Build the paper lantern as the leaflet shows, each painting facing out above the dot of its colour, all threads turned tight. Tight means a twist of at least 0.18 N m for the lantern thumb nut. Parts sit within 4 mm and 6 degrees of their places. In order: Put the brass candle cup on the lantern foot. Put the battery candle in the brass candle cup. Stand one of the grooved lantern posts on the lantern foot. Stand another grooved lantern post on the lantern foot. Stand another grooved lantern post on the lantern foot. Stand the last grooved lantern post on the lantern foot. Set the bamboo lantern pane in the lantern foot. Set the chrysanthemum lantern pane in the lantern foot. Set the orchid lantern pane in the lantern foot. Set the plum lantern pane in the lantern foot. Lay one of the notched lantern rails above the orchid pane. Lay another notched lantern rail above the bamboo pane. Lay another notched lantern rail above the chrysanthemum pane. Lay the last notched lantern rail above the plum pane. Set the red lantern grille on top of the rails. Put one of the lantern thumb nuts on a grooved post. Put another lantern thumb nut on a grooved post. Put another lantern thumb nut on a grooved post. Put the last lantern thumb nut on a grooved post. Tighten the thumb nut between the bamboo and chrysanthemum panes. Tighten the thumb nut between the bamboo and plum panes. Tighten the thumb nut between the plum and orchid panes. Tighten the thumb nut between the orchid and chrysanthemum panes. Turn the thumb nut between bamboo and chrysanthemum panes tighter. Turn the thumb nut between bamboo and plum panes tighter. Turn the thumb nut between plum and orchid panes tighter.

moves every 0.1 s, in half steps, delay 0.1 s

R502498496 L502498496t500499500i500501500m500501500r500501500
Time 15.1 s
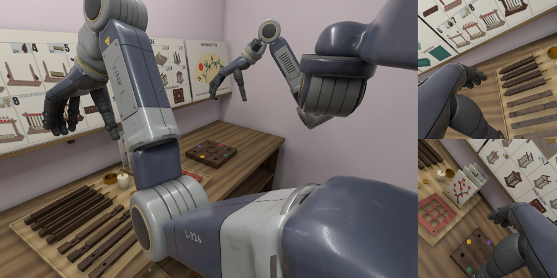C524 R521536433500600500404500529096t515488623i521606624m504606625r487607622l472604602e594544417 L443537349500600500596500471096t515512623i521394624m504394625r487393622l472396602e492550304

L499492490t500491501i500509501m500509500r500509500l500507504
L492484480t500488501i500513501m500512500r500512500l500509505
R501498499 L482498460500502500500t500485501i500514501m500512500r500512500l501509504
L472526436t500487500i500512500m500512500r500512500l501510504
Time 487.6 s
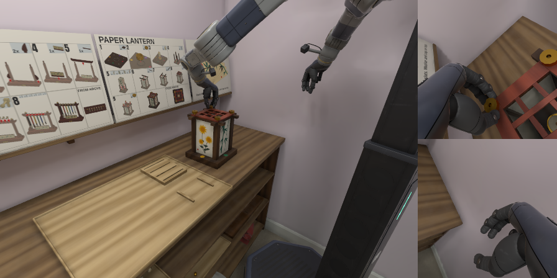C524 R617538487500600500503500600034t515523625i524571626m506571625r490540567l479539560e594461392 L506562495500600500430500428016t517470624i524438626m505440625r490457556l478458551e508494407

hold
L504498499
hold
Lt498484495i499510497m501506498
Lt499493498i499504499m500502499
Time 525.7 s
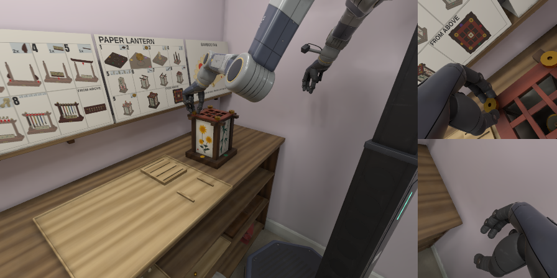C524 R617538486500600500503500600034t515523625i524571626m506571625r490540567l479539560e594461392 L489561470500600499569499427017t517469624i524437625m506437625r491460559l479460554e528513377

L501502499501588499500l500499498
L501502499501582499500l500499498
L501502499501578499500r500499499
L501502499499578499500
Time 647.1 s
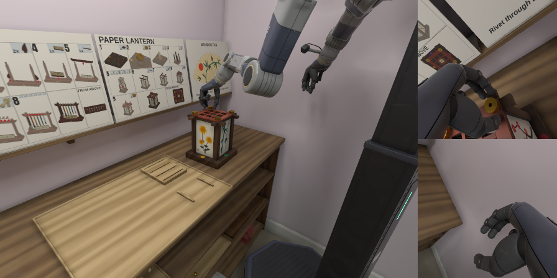C524 R617538487500600500503500600034t515523625i524571626m506571625r490540567l479539560e594460392 L506562494500600500584500446034t515478625i524428625m506429625r490460566l479461560e542516402

Lt500495500i500504500m500505500
Lt500495500i500504500m500505500
Lt500495500i500504500m500505500
Lt500501500i500504501m500505500
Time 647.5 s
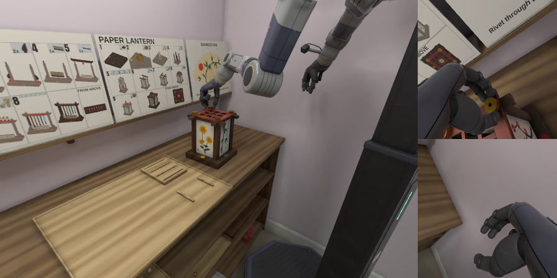C524 R617538487500600500503500600034t515523625i524571626m506571625r490540567l479539560e594460392 L506562494500600500584500446021t515471625i524434625m506436626r490460566l479461560e542516402

Lt500501499i500504500m500500499
Li500506500m500500499
Lt500496499i499502499m500502499
Lt501484496i498506498m500508498r500500499l500500498
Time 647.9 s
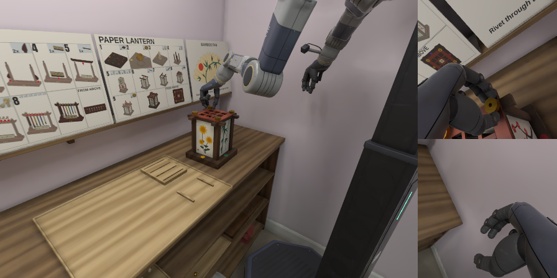C524 R617538487500600500503500600034t515523625i524571626m506571625r490540567l479539560e594460392 L506562494500600500584500446021t515473624i524438626m506436625r490460566l479461560e542516402

Lt502478494i498508497m499510497r500500497
Lt501482495l501500497
L501498499500502500500t502480494i499510497m500511496r500500497
L501498499500508500500t502477492i498512496m500512495r500500497l501499498
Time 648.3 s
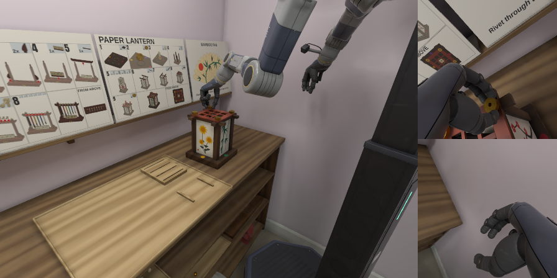C524 R617538487500600500503500600034t515523625i524571626m506571625r490540567l479539560e594460392 L506562494500600500584500446017t515470624i524438625m506438625r491460563l479461558e542517402

L503498500500532500500l500500498
L503498500500564500500t501476491r500500497l500500498
L503498500500582500500t501473489i498513495m500513494l500500498
L503498500500584500500t499470487i498515494m500514493r499500497l500499498
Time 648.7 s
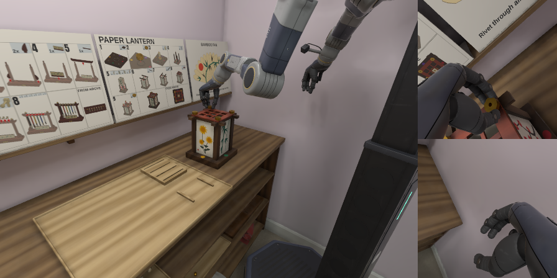C524 R617538487500600500503500600034t515523625i524571626m506571625r490540567l479539560e594460392 L506562494500600500568500427016t518470624i524438625m506439625r491460560l479460555e542517398

L503498500503562500500t496469487i497517494m500514493r499499498l500499498
L503496500503530500500l500499498
L504496499t492470487m500512494r500499499l500499498
Lt491470487r500499499
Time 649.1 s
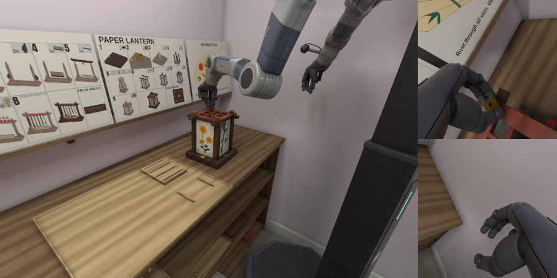C524 R617538487500600500503500600034t515523625i524571626m506571625r490540567l479539560e594460392 L506562494500600501531500405014t523469624i523438625m506441624r490460558l478459552e539517396

hold
Lt490470487r500499499
Lt493478492i499512496m500509496
L504498499500500500500t497494498i500504499m500503499
L504498499500496500500t500501500i500499500m500499500r500501501
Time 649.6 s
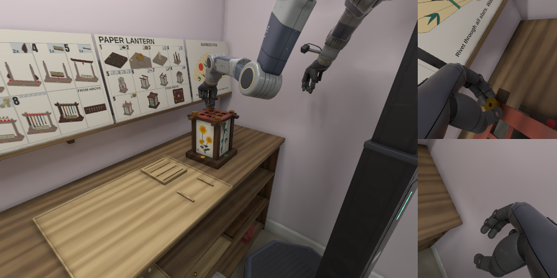C524 R617538487500600500503500600034t515523625i524571626m506571625r490540567l479539560e594460392 L506562494500600501531500405015t523469624i523438626m506440625r490458556l478458551e539517396

L504498499500488500500t500502500i499498500m500498500
L504498499500474500500t499503500i499497500m500497500
L504498499499448501500t499504500i500496500m500496500l500500501
L504498499499426501500t496507500i501493500m500491500r500500502l500501501
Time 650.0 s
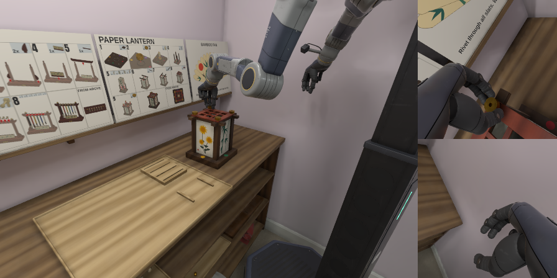C524 R617538487500600500503500600034t515523625i524571626m506571625r490540567l479539560e594460392 L506562494500600501541500409020t523472624i522435626m506437625r490459557l478458551e541517396

L503500500500418500500t494505500m500490500r500499505l501502505e500496530
L500498500500424500500t494503500i501497500m500495500r500501505l500501503
L500496500500454503500r500500503l500501502
L500498500500484503500t498500500r500500502l501502503
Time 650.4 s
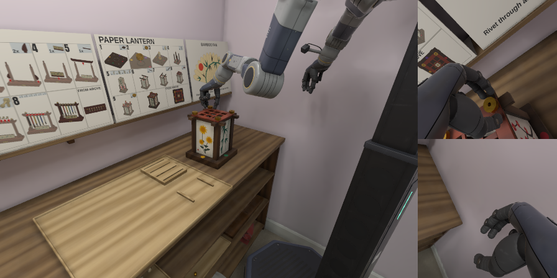C524 R617538487500600500503500600034t515523625i524571626m506571625r490540567l479539560e594461392 L506562494501600500583500445034t517477624i524428626m506428625r490459561l478460555e542517401

Lr500500502
L503498497500500500500t499500500
Lt499495500i500507499m500504500r500500503l500499502
hold
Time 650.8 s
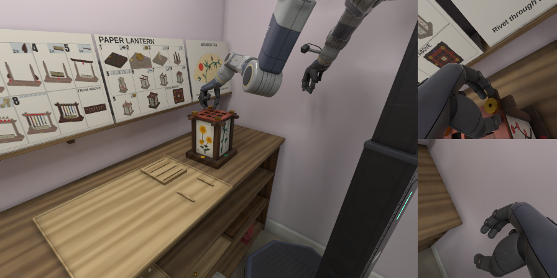C524 R617538487500600500503500600034t515523625i524571626m506571625r490540567l479539560e594460392 L506562494499600500587501451034t515478624i524428626m506428625r490460564l479462558e542516403

Li500506500m500504500
Lt500496500i500504500m500504500
Lt500496500i500504500m500504500
Lt500496500m500504500
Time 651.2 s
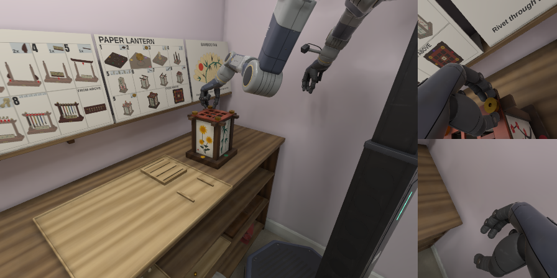C524 R617538487500600500503500600034t515523625i524571626m506571625r490540567l479539560e594460392 L506562494500600500587501451023t515472624i524436626m506433625r490460566l479461559e542516403

Lt500501500i499500500m500504500
Lm500504500
Lt500497500i500502500m501500500
Lt501484496i499509498m500505498r500500498l500500499
Lt503475492i498513496m500510495r500500497l500500497
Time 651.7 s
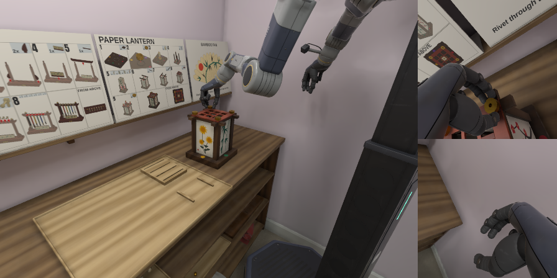C524 R617538487500600500503500600034t515523625i524571626m506571625r490540567l479539560e594460392 L506562494499600500587501451021t515472625i524436626m506437626r490460566l479461559e542516403

Ll501500497
L501498499500502500500t503476491i498514495m499511495r500500497
L500500500500506500500r500500497l501499498
L500500500500518500500t503476491l500500498
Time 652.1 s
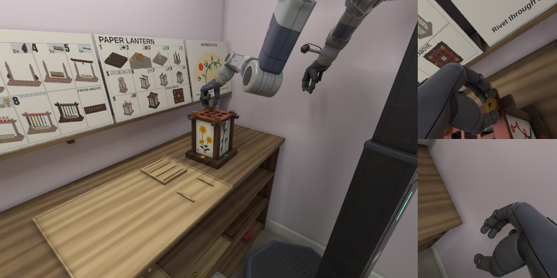C524 R617538487500600500503500600034t515523625i524571626m506571625r490540567l479539560e594460392 L506562494500600500587500450016t515469624i524438626m506438625r490460562l479461556e542516402

L501500499500548500500t503475491r500500497l500500498
L501500499500574500500t503472489i497515495m500512495l500500498
L501500499500584500500t501469487i497517494m500513494r500500497l500499498
L503498500500576500500i497518493l500499498
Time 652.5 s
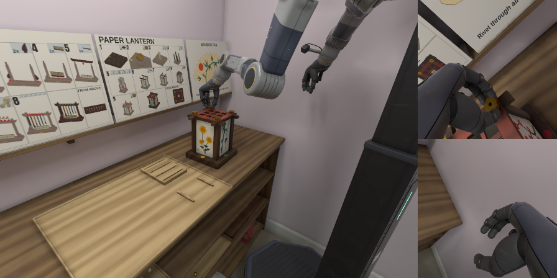C524 R617538487500600500503500600034t515523625i524571626m506571625r490540567l479539560e594460392 L506562494500600500566500425015t519469624i524438626m505440624r491460560l479461554e542517398

L503498500501546501500t494470487i496519492m501511495r499499498
L504498502t492471487i496520492l500499499
L506498500500504500500t490470487m501508496
Lt489470487r500499499l500499499
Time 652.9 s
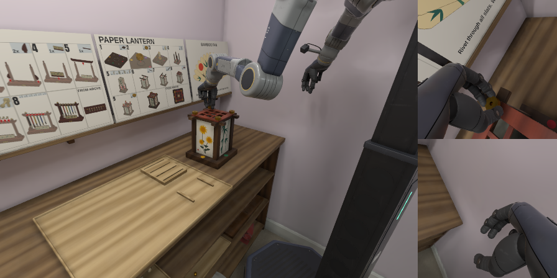C524 R617538487500600500503500600034t515523625i524571626m506571625r490540567l479539560e594461392 L506562494500600500536501407013t524468624i523437626m505442624r490459557l479459552e540517396

hold
Lt492478492i498514495m501507497
Lt497494498i499504499m500502499
Lt500501500i500499500m500499500r500501501l500500501
Lt500502500i500498500m500498500
Lt499503500i500497500m500497500
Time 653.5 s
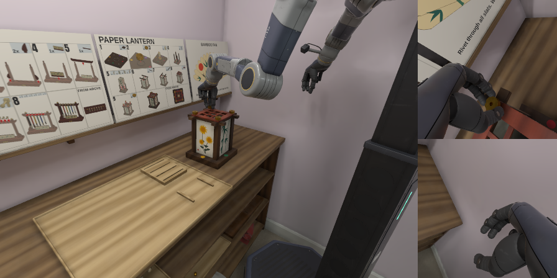C524 R617538487500600500503500600034t515523625i524571626m506571625r490540567l479539560e594460392 L506562494500600500535500406017t525470624i524436626m505439625r490459557l478458551e540517396

L503498500t499504500i500496500m500496500l500501500
Lt495508500i500494500m501491500r500500503l501502503
Lt493506500m501491500r500501504l500501502
Lt494504500m501494500l501501506
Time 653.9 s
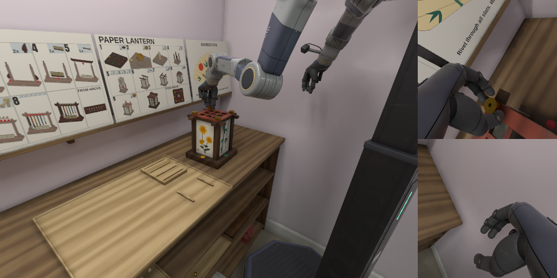C524 R617538487500600500503500600034t515523625i524571626m506571625r490540567l479539560e594460392 L506562494500600500535500406029t521476624i524430626m505432625r490459559l478460553e540517396

Lt496501500r500499504
Lm501500501r500500504
Lt498500501r500499503l500500502
Lt499500500r500500502
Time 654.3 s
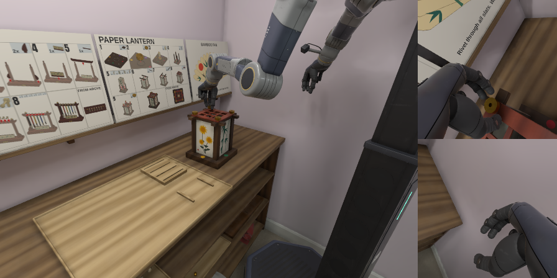C524 R617538487500600500503500600034t515523625i524571626m506571625r490540567l479539560e594460392 L506562494500600500535500406034t516478624i524429626m506428625r490460564l479461558e540517396

Lt499500500
hold
Lt500495500i500507500m500505500r500500501
Lt500495500
Lt500495500i500507500m500506500
Lt500496500i500507500m500506500
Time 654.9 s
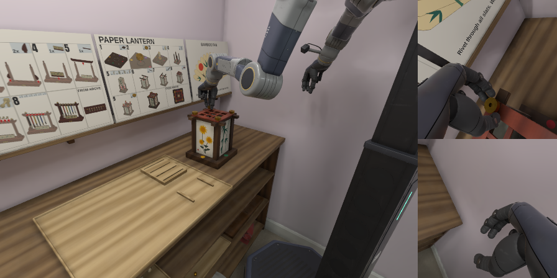C524 R617538487500600500503500600034t515523625i524571626m506571625r490540567l479539560e594460392 L506562494500600500535500406025t515474624i524435626m507433625r490460566l478461559e540517396

Lt500496500i500507500m500506500
Lt500501500i500502499m500506500
Lt500499500i499504499m500501500
Lt501485496i498510497m499506497r500500498l501500499
Lt502474491i497515495m499510494r500500497l501500497
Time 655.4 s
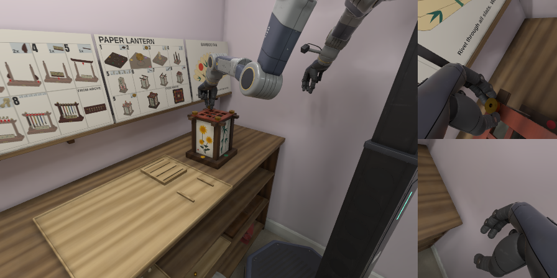C524 R617538487500600500503500600034t515523625i524571626m506571625r490540567l479539560e594460392 L506562494500600500535500406020t515473625i524438626m507439626r490460566l478461559e540517396

hold
Li497515495m500510496r500500497l500500497
L504498499500506500500t503477492r500500497
L504498499500518500500i498516495r500500497l500500498
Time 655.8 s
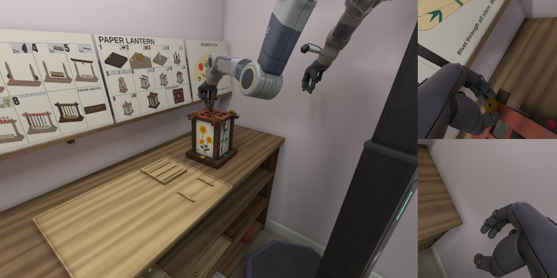C524 R617538487500600500503500600034t515523625i524571626m506571625r490540567l479539560e594460392 L506562494500600500535500406016t514470624i524438626m506439625r490460562l479461556e540517396

L503498497500548500500r500500497l501499498
L504500499500576500500t503474491i497518494m499511495l501499498
L504500499500584500500t501471488i496520492m499512494r500499497l500499498e434470520
L504498499500576500500t499468487i495520492m499512494
